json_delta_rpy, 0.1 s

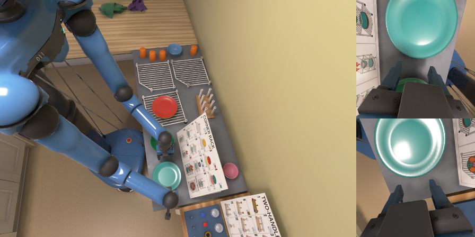R 487 -345 864, -3 17 -98, 98 18 0, 64. L 450 -135 863, 3 -17 -99, -98 -18 0, 64. Base. Camera 467 -425 1997, 4 44 -90, 100 6 7

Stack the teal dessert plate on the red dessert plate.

{"right": {"position": {"x": -0.2, "y": 0.0, "z": -8.4}}, "left": {"position": {"x": 0.0, "y": -0.5, "z": -8.4}}}
